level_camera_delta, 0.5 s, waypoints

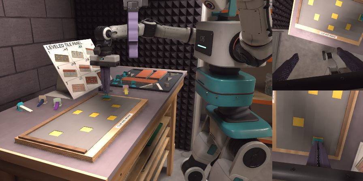R -142 309 968, 0 100 0, -93 0 36, 3. L -12 84 661, 0 100 0, -6 0 100, 128. Base. Camera 1277, 0 31 95, 100 1 0

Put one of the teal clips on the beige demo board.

R500514500500500500497 B500500500
